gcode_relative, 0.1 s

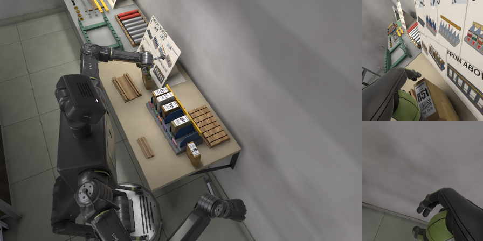R 521 -321 263, 2 1 -100, 100 1 2, 26, tips 15 26 125, 24 67 125, 6 67 125, -10 40 66, -22 39 59. L 303 663 133, -2 6 -100, 15 -99 -6, 96, tips 15 19 120, 22 -113 121, 4 -115 124, -10 -38 59, -21 -38 54. Base. Camera 249 -611 1326, 13 58 -81, 98 -20 1

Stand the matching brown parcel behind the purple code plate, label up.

T1 G91 G1 X0.0 Y0.0 Z0.0 A0.0 B0.0 C0.0 S25.7
